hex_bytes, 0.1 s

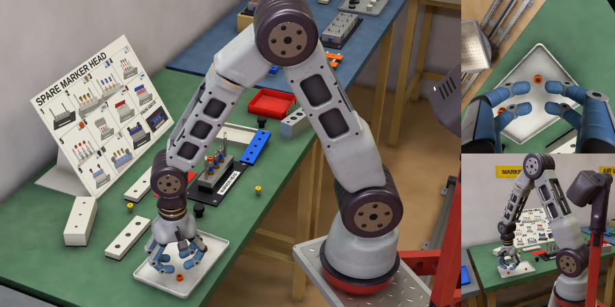R -124 1048 1106, 1 100 0, -94 1 -33, 20, tips 18 -18 131, 18 18 130, -18 17 130, -18 -18 131. Base. Camera 1078, 0 56 83, 100 0 0

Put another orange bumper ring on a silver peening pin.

8017F87FC800800800D89800800800800800800800800800800800800800800800
